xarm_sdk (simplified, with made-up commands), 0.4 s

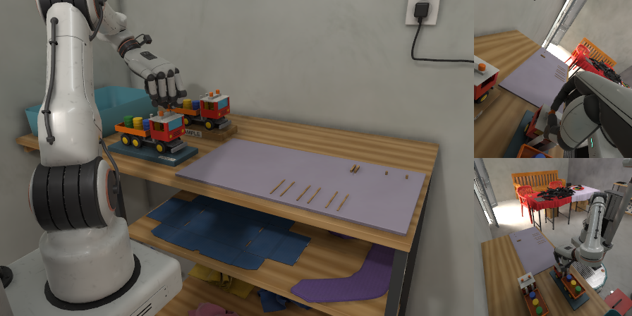R 550 234 146, 4 -13 -99, -1 -99 13, 0, tips 25 51 154, 26 80 157, 9 64 90, -14 60 80, -31 59 72. Base. Camera -258 -545 465, 76 51 -40, 55 -84 -3
arm.set_servo_cartesian([549.6, 234.4, 146.3, 172.7, -2.5, 0.0])
arm.set_gripper_position(0)
arm.move_thumb(24.5, 51.3, 154.1)
arm.move_index(26.0, 80.0, 156.7)
arm.move_middle(9.2, 64.3, 90.0)
arm.move_ring(-14.0, 60.4, 79.7)
arm.move_little(-31.5, 59.3, 72.4)
base.move(0.0, 0.0, 0.0)

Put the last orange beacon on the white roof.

arm.set_servo_cartesian([549.7, 234.3, 139.6, 172.2, -1.1, 0.0])
arm.move_thumb(25.6, 55.1, 152.6)
arm.move_index(26.8, 75.4, 154.7)
arm.move_middle(9.2, 63.6, 90.5)
arm.move_ring(-14.2, 60.6, 79.3)
arm.move_little(-31.0, 59.3, 72.4)
base.move(0.0, -0.2, 0.0)
